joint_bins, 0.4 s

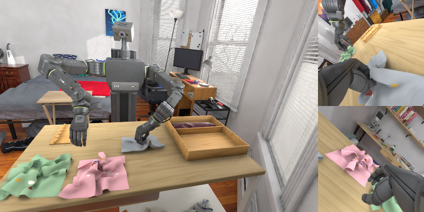R joints 106 43 -122 94 60 -46 70, 629 -208 72, 7 0 -100, 100 0 7, 32, tips 13 17 105, 18 62 105, 3 62 105, -11 62 103, -23 64 92. L joints 78 22 -84 58 114 -67 -67, 597 55 29, 0 -1 -100, 7 100 -1, 0, tips 13 -36 103, 18 -49 105, 3 -47 105, -10 -42 103, -23 -44 92. Torso joints 632. Base. Camera 1273 -71 499, -89 26 -37, 25 96 8

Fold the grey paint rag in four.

128 128 128 128 128 128 128 103 128 128 128 128 128 128 128 128 128 128 128 128 128 128 128 136 132 131 136 127 123 139 0 128 128 128 128 128 128 128 128 128 128 128 128 128 128 128 128 128 128 128
